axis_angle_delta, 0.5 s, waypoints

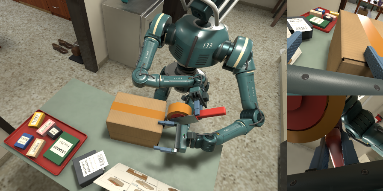R 415 144 268, 97 26 1, -15 58 -80, 22. L 552 20 203, 25 -96 -14, -97 -25 3, 110. Base. Camera 889 70 893, -57 -24 -79, -44 89 6

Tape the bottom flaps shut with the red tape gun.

right position: 1.0 -3.1 1.7; rotation: 0.96 0.27 -0.05 9.3; gripper: 0.0
left position: -0.1 0.0 -1.5; rotation: 0.89 -0.46 -0.04 3.5
base: 0.0 0.0 0.0
